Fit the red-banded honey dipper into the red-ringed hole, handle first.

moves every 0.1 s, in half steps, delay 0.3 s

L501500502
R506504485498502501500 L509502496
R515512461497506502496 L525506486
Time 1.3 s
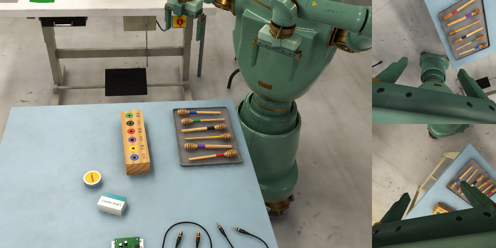C543 R507686553500600500584500446110e474654613 L573681494501600501416500554110e644636486

R525520431495510504500 L539512475
R534528409495512504488 L550514470
R536532399494514505500 L556516465
R537534397491516504488 L561518464
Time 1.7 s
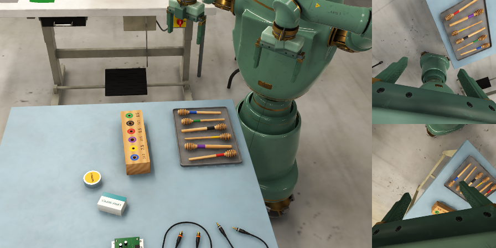C543 R508688548499600498583500444106e474654610 L576682493501600501416500554110e646637486

R537534397489518506500 L562518463
R537536397490518507488 L564518462
R537538397490518507500 L562518463
R535540398489520508488 L557516466
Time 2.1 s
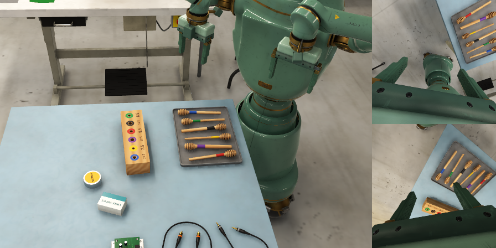C543 R516695524494600494575500434082e480655586 L589686484500600501416500554110e660642483

R534542399489522508500 L550514470
R534544399490522510488 L542512476
R532546400488522511500e568530421 L529508483
R532550403488524514488e573536427
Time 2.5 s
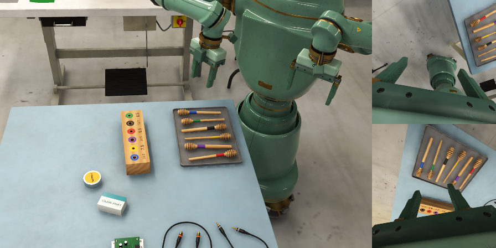C543 R522702505488599490566500425058e487658572 L599689478500600501416500554110e669647483

R528554405488528514500 L503500500
R527558409489532516491
R523560422489534518500
R518562438489534518500
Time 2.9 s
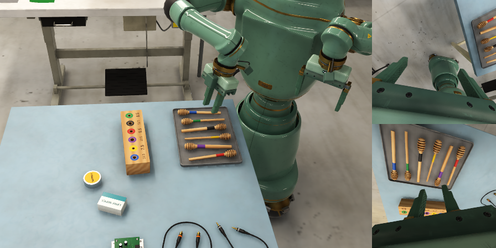C543 R529713485478597487552501415034e502663555 L604691474500600501416500554110e675650483

R511556459491530517500
R505544476492526516500
R502530489494518512500
R499520496496512508500
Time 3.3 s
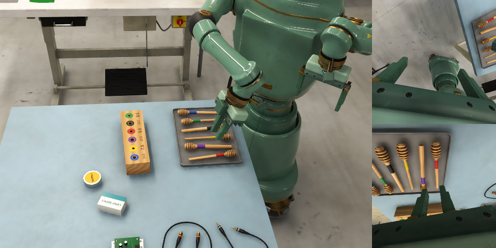C543 R533727469463592490528500404025e526673541 L604691474501600501416500554110e675649483

R497510500498506504500
hold
hold
hold
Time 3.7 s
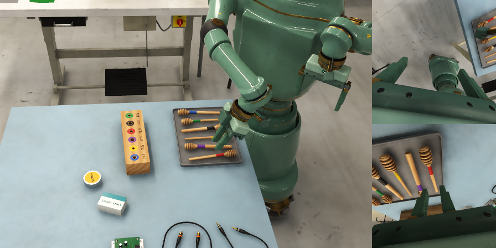C543 R533732467456589492518500402025e532676539 L604691474501600501416500554110e675649483

hold
hold
R501498502
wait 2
R498500501500500500497
R490508500
R480518497
R476528495500500503500
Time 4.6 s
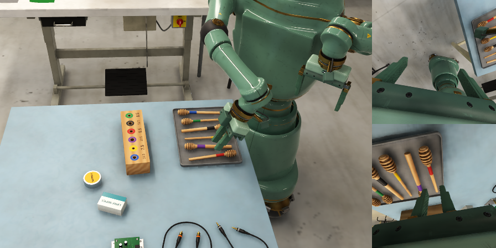C543 R533732467456589491518500402025e532676539 L604691474501600501416500554110e675649483

R476534495 L501498502
R483538498
R489540498
R494532499
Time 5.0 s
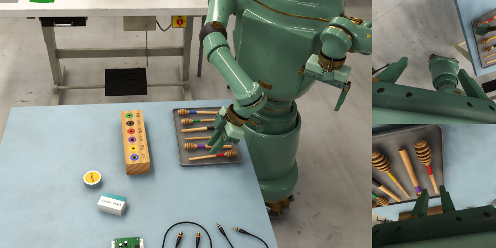C543 R529737467455589492518500402025e531679539 L604691474501600501416500554110e675649483

R500520500
R501508502
R501504502
hold
